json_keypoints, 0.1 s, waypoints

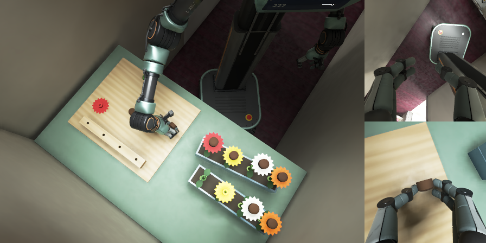R 350 -401 30, -13 41 -90, 82 55 14, 27, tips 0 -22 145, 12 23 147, -12 21 146. L 54 254 12, 0 3 -100, 1 -100 -3, 39, tips 0 29 145, 12 -28 147, -12 -28 147. Base. Camera 626 -365 1168, -25 1 -97, 2 100 1
{"right": {"points": [364.9, -450.7, 137.8, 330.7, -413.9, 26.4, 368.9, -388.2, 32.9], "thumb": [0.0, -22.0, 145.0], "index": [11.5, 22.5, 147.2], "middle": [-11.5, 20.7, 145.9]}, "left": {"points": [54.1, 250.3, 131.8, 54.8, 224.0, 11.0, 54.1, 283.4, 12.7], "thumb": [0.0, 28.8, 145.4], "index": [11.5, -27.8, 146.7], "middle": [-11.5, -27.8, 146.7]}, "base": [0.0, 0.0, 0.000]}

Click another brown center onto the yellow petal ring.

{"right": {"points": [364.5, -450.0, 138.2, 336.8, -409.8, 27.5, 362.7, -392.2, 31.8], "thumb": [0.0, -19.4, 144.1], "index": [11.5, 17.1, 146.0], "middle": [-11.5, 21.0, 145.9]}, "left": {"points": [52.9, 250.1, 131.9, 54.7, 223.4, 11.2, 54.0, 283.0, 12.8], "thumb": [0.0, 29.4, 146.1], "index": [11.5, -28.0, 147.0], "middle": [-11.5, -28.0, 147.0]}, "base": [0.1, 0.2, 0.000]}
